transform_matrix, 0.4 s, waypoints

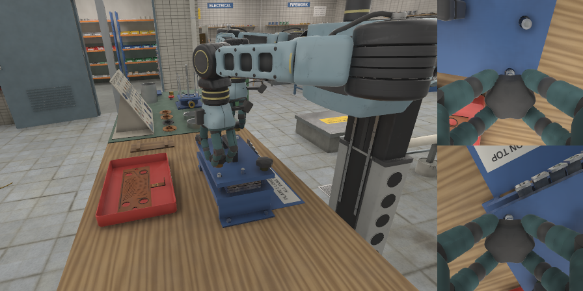R 356 -101 1018, 0 1 -100, 42 91 0, 17, tips 20 -17 129, 19 17 130, -19 17 130, -19 -18 130. L 474 116 1018, 0 0 -100, -18 98 0, 18, tips 19 17 129, 19 -17 129, -19 -18 129, -19 18 129. Base. Camera 600 641 1291, -22 -89 -41, -97 25 -3
right matrix: -0.909 0.417 -0.005 0.356 0.417 0.909 0.005 -0.101 0.007 0.003 -1.000 1.018; gripper: 0.017; thumb: 0.020 -0.017 0.129; index: 0.019 0.017 0.130; middle: -0.019 0.017 0.130; ring: -0.019 -0.018 0.130
left matrix: -0.984 -0.179 -0.005 0.474 -0.179 0.984 0.000 0.116 0.005 0.001 -1.000 1.018; gripper: 0.018; thumb: 0.019 0.017 0.129; index: 0.019 -0.017 0.129; middle: -0.019 -0.018 0.129; ring: -0.019 0.018 0.129
base: 0.000 0.000 0.000

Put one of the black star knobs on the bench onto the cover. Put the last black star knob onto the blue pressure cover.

right matrix: -0.851 0.525 -0.001 0.356 0.525 0.851 0.004 -0.101 0.002 0.003 -1.000 0.992; gripper: 0.003; thumb: 0.019 0.003 0.120; index: 0.020 -0.016 0.111; middle: -0.018 -0.016 0.111; ring: -0.018 0.016 0.109
left matrix: -0.998 -0.058 -0.001 0.474 -0.058 0.998 0.000 0.116 0.001 0.001 -1.000 0.992; gripper: 0.003; thumb: 0.019 -0.002 0.121; index: 0.020 0.014 0.111; middle: -0.018 0.013 0.111; ring: -0.018 -0.014 0.110
